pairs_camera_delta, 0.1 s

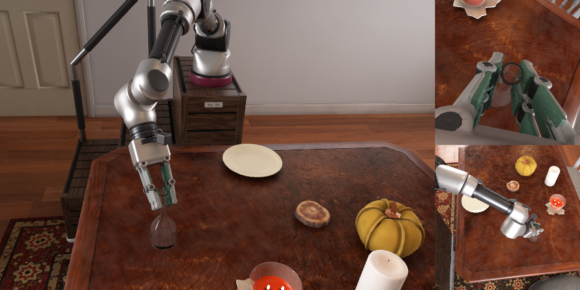R -125 125 849, 29 95 -15, -88 20 -44, 23. Camera 695, 7 -85 -52

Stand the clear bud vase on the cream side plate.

position x=+22 y=-37 z=+16 rotation rx=+0.0 ry=-1.3 rz=-0.7 grip=-22
